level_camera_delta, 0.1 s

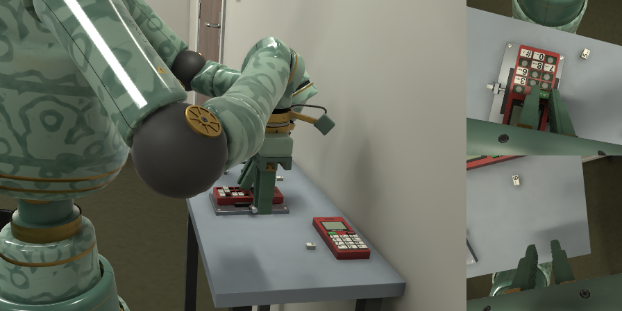R 65 317 740, 1 100 0, 19 -1 -98, 20. L 47 375 977, -40 91 -8, -19 0 98, 14. Base. Camera 1196, 2 31 95, 100 -6 0

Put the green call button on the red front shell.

R500500500 L500501500500500500515 B500500500
